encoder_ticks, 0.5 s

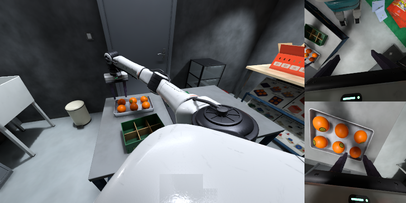R joints 76 49 -51 50 -120 101 -144, 570 -530 89, 8 -7 -99, 67 74 0, 63. L joints 152 -6 -139 45 -15 110 -146, 438 47 440, 0 0 -100, 0 100 0, 128. Torso joints 350. Base. Head -64 35. Camera 108 -79 476, 35 -73 -58, -90 -43 0
2917,2606,1469,2616,687,3192,406,63,3778,1984,468,2555,1877,3297,389,128,350,0,0,2048,1317,2452

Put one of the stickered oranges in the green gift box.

2864,2612,1467,2621,699,3139,411,58,3778,1985,468,2555,1877,3297,389,128,350,0,0,2048,1317,2452
